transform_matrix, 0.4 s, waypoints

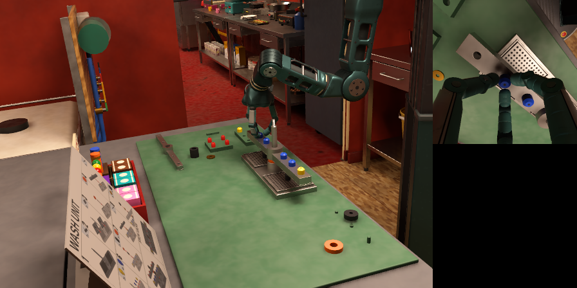R 389 63 987, 1 -1 -100, -68 73 -2, 19, tips 0 -18 151, 16 9 151, -15 9 152. Base. Camera 184 1394 1487, 24 -90 -37, -97 -22 -9
matrix: -0.730 -0.683 0.006 0.389 -0.683 0.730 -0.015 0.063 0.005 -0.015 -1.000 0.987; gripper: 0.019; thumb: 0.000 -0.018 0.151; index: 0.016 0.009 0.151; middle: -0.015 0.009 0.152
base: 0.000 0.000 0.000

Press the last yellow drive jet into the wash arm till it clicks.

matrix: -0.730 -0.683 0.006 0.393 -0.683 0.730 -0.015 0.054 0.006 -0.015 -1.000 1.006; gripper: 0.034; thumb: 0.000 -0.025 0.153; index: 0.021 0.012 0.153; middle: -0.022 0.013 0.152
